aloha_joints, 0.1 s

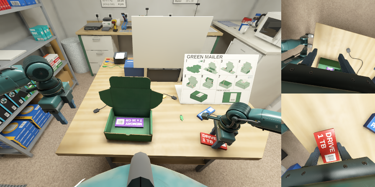R joints 68 71 -98 109 -108 65 -30, 373 -347 16, 0 0 -100, 96 -29 0, 56. L joints 72 65 -72 114 84 -94 -43, 410 293 173, 0 0 -100, 100 0 0, 69. Torso joints 477. Base. Head 0 43. Camera 112 0 561, 73 0 -68, 0 -100 0
[1.250, 1.129, -1.256, 1.986, 1.458, -1.646, -0.742, 0.63, 1.185, 1.238, -1.712, 1.905, -1.881, 1.140, -0.531, 0.51, 0.477, 0.000, 0.000, 0.000, 0.000, 0.749]

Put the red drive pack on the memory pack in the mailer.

[1.249, 1.130, -1.256, 1.987, 1.458, -1.645, -0.742, 0.63, 1.207, 1.258, -1.696, 1.933, -1.863, 1.175, -0.533, 0.39, 0.477, 0.000, 0.000, 0.000, -0.001, 0.749]
